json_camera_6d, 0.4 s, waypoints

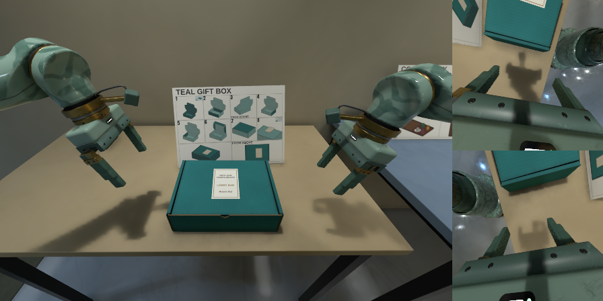R 253 60 417, -26 76 60, 0 -62 79, 77. L -223 28 405, 26 76 59, 0 61 -79, 110. Base. Head 0 38. Camera 471, 0 -79 -61
{"right": {"position": [0.253, 0.060, 0.417], "rotation": [-0.964, -0.207, -0.165, -0.002, -0.618, 0.786], "gripper": 0.077}, "left": {"position": [-0.223, 0.028, 0.405], "rotation": [0.965, -0.207, -0.158, 0.001, 0.612, -0.791], "gripper": 0.110}, "base": [0.000, 0.000, 0.000], "head": [-0.001, 0.660]}

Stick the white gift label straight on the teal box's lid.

{"done": true}
